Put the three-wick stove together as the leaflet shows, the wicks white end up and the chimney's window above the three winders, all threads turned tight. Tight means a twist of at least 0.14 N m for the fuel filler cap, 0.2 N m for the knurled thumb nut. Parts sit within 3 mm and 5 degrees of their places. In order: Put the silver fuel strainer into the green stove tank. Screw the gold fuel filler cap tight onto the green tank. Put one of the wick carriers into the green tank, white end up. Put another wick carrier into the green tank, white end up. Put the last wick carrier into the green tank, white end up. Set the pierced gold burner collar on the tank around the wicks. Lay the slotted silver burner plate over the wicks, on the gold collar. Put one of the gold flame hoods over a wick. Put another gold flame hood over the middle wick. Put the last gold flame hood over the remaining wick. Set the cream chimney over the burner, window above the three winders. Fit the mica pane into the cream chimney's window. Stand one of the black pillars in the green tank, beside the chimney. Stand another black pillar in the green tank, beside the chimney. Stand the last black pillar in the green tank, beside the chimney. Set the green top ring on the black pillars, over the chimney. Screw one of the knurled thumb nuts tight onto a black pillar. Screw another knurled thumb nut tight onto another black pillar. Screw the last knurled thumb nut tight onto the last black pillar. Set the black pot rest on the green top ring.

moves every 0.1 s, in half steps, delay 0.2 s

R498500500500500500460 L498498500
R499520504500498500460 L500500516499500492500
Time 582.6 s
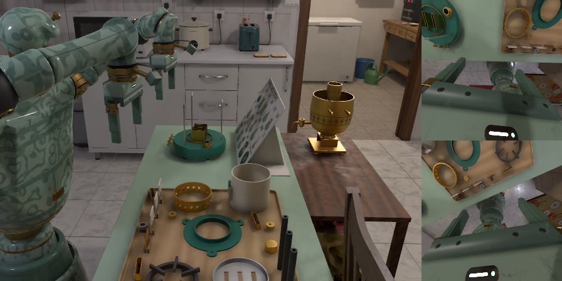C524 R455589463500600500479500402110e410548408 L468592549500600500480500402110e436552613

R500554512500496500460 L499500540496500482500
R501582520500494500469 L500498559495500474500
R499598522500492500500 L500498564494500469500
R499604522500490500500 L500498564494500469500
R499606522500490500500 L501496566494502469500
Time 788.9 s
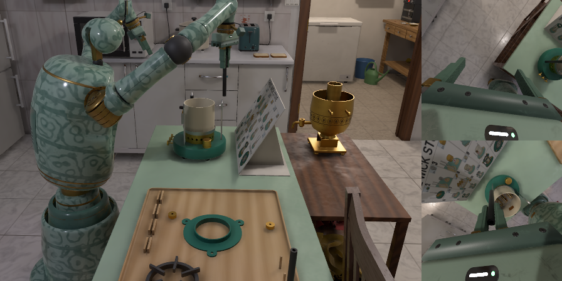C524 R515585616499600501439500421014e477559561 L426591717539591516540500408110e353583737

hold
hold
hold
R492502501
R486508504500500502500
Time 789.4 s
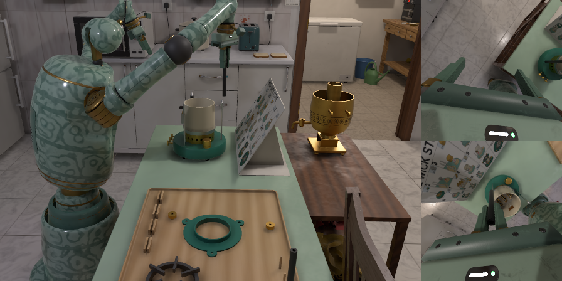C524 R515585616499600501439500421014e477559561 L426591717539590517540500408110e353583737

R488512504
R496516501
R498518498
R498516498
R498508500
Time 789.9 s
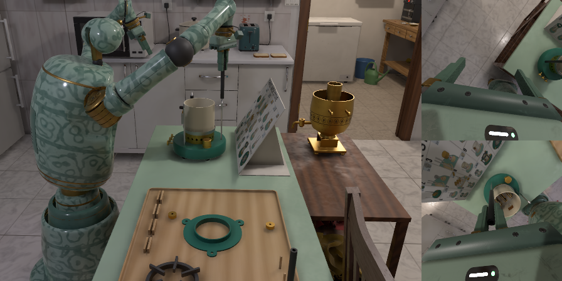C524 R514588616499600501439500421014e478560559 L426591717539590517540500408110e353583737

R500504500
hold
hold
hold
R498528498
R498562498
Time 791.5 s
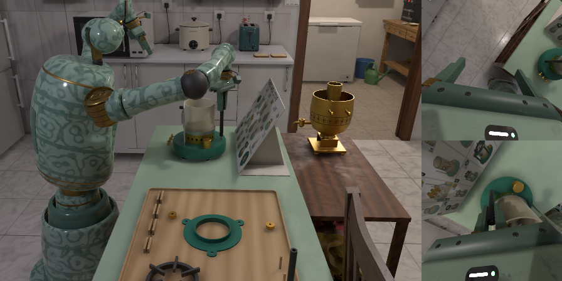C524 R514629616499600501438500421014e490584548 L426591717539591517540500408110e353583737

hold
hold
R498502500500500500511
hold
hold
hold
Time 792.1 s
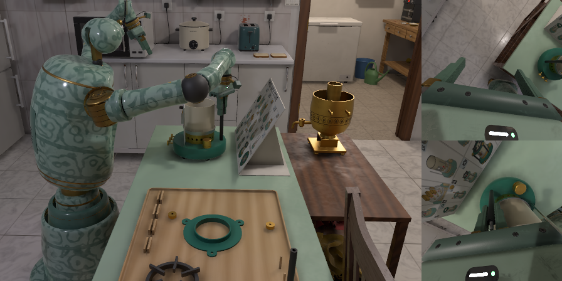C524 R514633616499600501438500421015e491586547 L426591717539590517540500408110e353583737

R500496498
hold
hold
hold
R498486500500500500504
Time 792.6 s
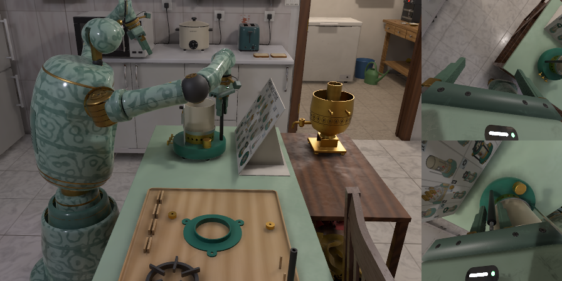C524 R514633616499600501438500421025e491586547 L426591717539590517540500408110e353583737

R498472500
R500462500e497488504
R500454498e495482505
R503434496500502500500
R506420485500508498500
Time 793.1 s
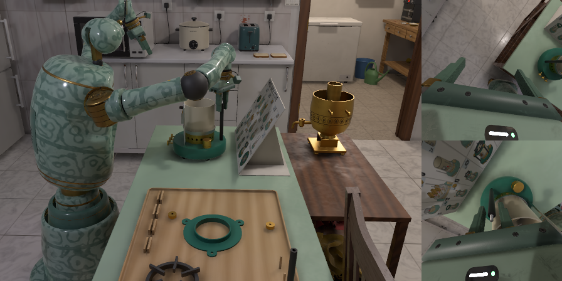C524 R514627616498600501438500421029e490584548 L425591717539590517540500408110e353583737

R520442451500518498500
R536478417500526500500
R546504401500530502500
R545514399500532500500
R542518402498532498500
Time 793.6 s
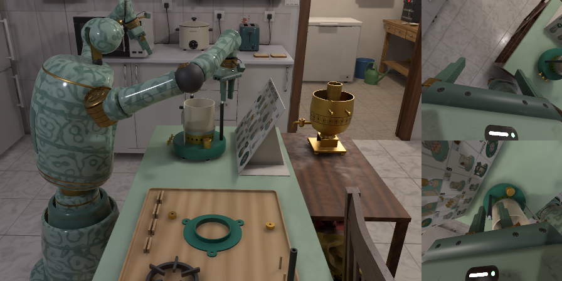C524 R520614603499600502427501431029e487577542 L426591717539591517540500408110e353583737

R542518402498530498500
R544518402498530500500
R544518402500532500500
R544518402500532498500
R541520400498530498500
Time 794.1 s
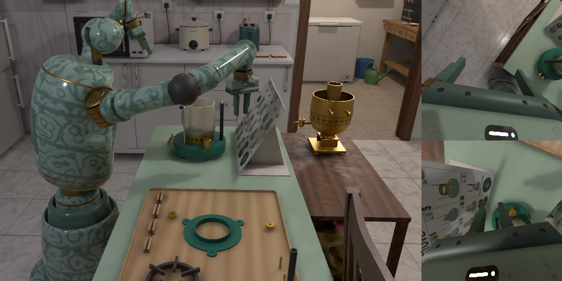C524 R531619579499600502412500453029e484581526 L426591717539590517540500408110e353583737

R542518402498530500500
R544518402498532500500
R544518402498532500500
R542518406500530498500
R534516421500524498500
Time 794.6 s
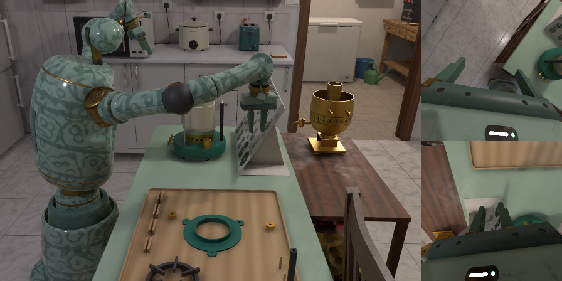C524 R544625549500600501401500484029e481585517 L426591717539590517540500408110e353583737

R525512440498518500500
R514504468498510498500
hold
hold
R500498502500500500500
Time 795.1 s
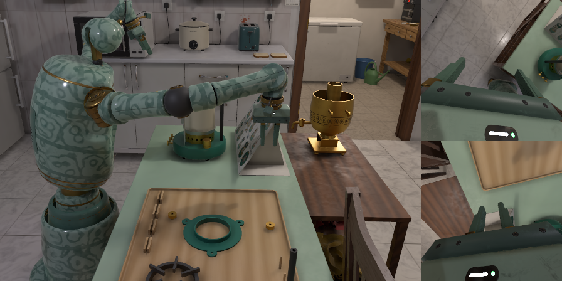C524 R551628533500600501400500502029e482587516 L426591717539590517540500408110e353583737

hold
hold
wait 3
R498498502
hold
hold
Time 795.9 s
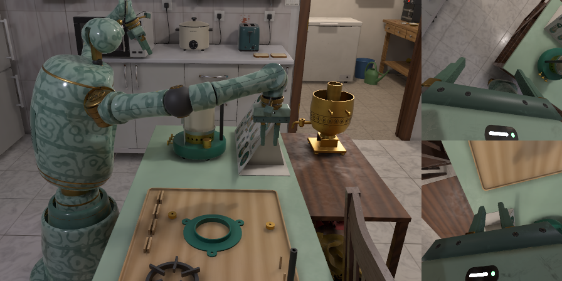C524 R551628533500600501400500502029e482587516 L426591717539590517540500408110e353583737

hold
B500499500
B498496500
R500500498 B496491500
B493485500
B491480500
